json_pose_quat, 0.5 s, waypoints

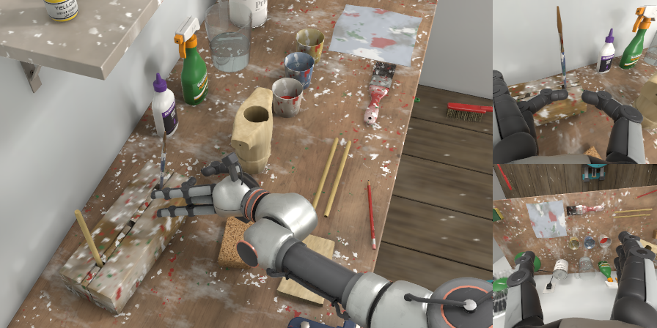R 593 -283 439, 0 0 -100, 0 100 0, 126, tips 0 -75 145, 23 74 147, 0 74 147, -23 74 147. L 841 261 144, 89 -36 -26, -41 -90 -13, 18, tips 0 19 129, 23 -103 129, 0 -17 130, -23 -99 132. Camera 503 870 1009, 23 -59 -77, -94 -33 -2
{"right": {"position": [0.593, -0.283, 0.439], "rotation": [0.000, 0.000, 1.000, 0.000], "gripper": 0.126, "thumb": [0.000, -0.075, 0.145], "index": [0.023, 0.074, 0.147], "middle": [0.000, 0.074, 0.147], "ring": [-0.023, 0.074, 0.147]}, "left": {"position": [0.841, 0.261, 0.144], "rotation": [0.074, 0.768, -0.206, 0.602], "gripper": 0.018, "thumb": [0.000, 0.019, 0.129], "index": [0.023, -0.103, 0.129], "middle": [0.000, -0.017, 0.130], "ring": [-0.023, -0.099, 0.132]}}

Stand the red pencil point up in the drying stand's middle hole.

{"left": {"position": [0.683, 0.204, 0.150], "rotation": [0.039, 0.851, -0.359, 0.382], "gripper": 0.019, "middle": [0.000, -0.018, 0.131], "ring": [-0.023, -0.104, 0.128]}}
